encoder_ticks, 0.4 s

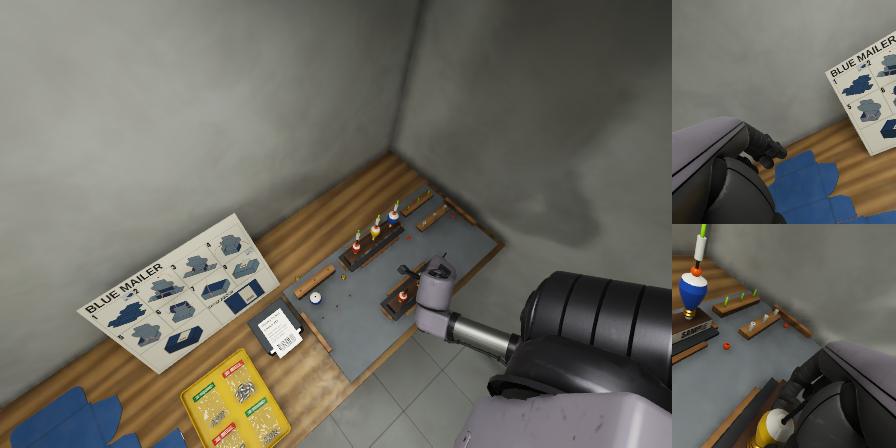R joints -39 17 105 -24 -71 116, 170 -462 123, 10 0 -99, -8 -100 -1, 14, tips 14 25 124, 22 64 126, 5 44 67, -12 41 59, -28 39 53. L joints 3 26 131 21 -94 17, 450 340 395, 0 0 -100, -100 0 0, 96, tips 15 12 123, 26 -105 124, 5 -106 125, -16 -106 122, -40 -102 103. Torso joints 751. Base. Head -54 60. Camera 199 -54 987, 29 -40 -87, -81 -58 0
1604,2244,3237,1770,1240,3372,14,14,25,124,22,64,126,5,44,67,-12,41,59,-28,39,53,2082,2343,3537,2290,982,2238,96,15,12,123,26,-105,124,5,-106,125,-16,-106,122,-40,-102,103,751,0,0,2048,1430,2734

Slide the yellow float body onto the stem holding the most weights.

1603,2244,3237,1770,1239,3373,11,14,25,124,22,64,126,5,44,67,-11,41,60,-27,40,53,2082,2343,3537,2290,982,2237,96,15,12,123,26,-105,124,5,-106,125,-16,-106,122,-40,-102,103,751,0,0,2048,1430,2734
